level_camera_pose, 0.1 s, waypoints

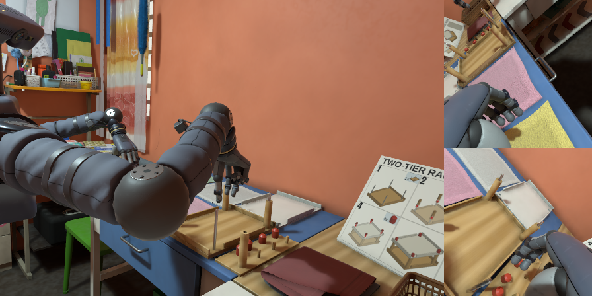R 27 258 777, 1 100 0, 46 0 89, 47, tips 15 16 124, 24 77 125, 6 78 126, -10 40 66, -21 39 59. L -363 329 1193, 0 100 0, -70 0 72, 50, tips 15 -15 124, 21 -79 125, 4 -79 125, -12 -80 122, -28 -82 109. Base. Camera 432, 1 18 98, 100 -7 0
R507564444501600500546500589047t500500500i500500500m500500500r500500500l500500500 L409582548500600500430500572050t500500500i500500500m500500500r500500500l500500500 B500500500

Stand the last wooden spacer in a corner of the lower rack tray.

R518567433501600498546501589046l501500499 L409582548500600500429500571049i500499500m500499500
